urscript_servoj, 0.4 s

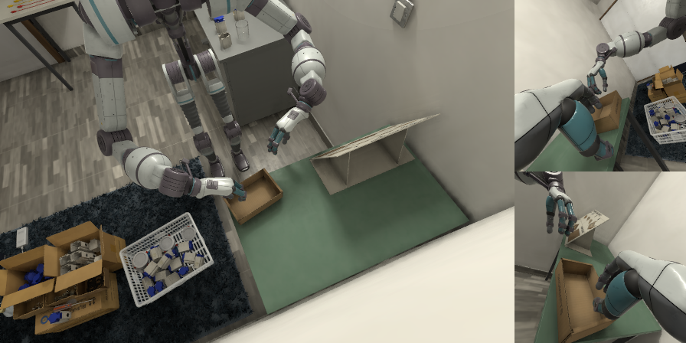R joints 42 27 -30 103 66 -63 -35, 664 -22 876, 11 27 -96, 38 88 29, 19, tips 22 41 151, 30 79 153, 6 82 153. L joints 6 45 -1 118 93 -49 -55, 521 230 880, 25 -42 -87, -45 75 -49, 82, tips 21 -7 154, 30 -110 154, 6 -109 155. Torso joints 515. Base. Camera 1081 0 1820, -45 9 -89, 36 93 -9
servoj([0.7351, 0.4746, -0.5228, 1.7910, 1.1512, -1.0997, -0.6047]) # right
rq_move(214) # right
set_thumb([0.022, 0.041, 0.151]) # right
set_index([0.030, 0.079, 0.153]) # right
set_middle([0.006, 0.082, 0.153]) # right
servoj([0.1081, 0.7847, -0.0188, 2.0575, 1.6242, -0.8606, -0.9619]) # left
rq_move(79) # left
set_thumb([0.021, -0.007, 0.154]) # left
set_index([0.030, -0.110, 0.154]) # left
set_middle([0.006, -0.109, 0.155]) # left
set_torso([0.515])
set_base([0.000, 0.000, 0.0000])

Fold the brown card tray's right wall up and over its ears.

servoj([0.6222, 0.3897, -0.5192, 1.9091, 0.7327, -1.0179, -0.2442]) # right
rq_move(192) # right
set_thumb([0.022, 0.033, 0.153]) # right
set_index([0.030, 0.082, 0.154]) # right
set_middle([0.006, 0.083, 0.155]) # right
servoj([-0.1824, 0.7100, 0.2132, 2.1241, 1.6044, -0.6751, -0.9649]) # left
rq_move(80) # left
set_index([0.030, -0.109, 0.154]) # left
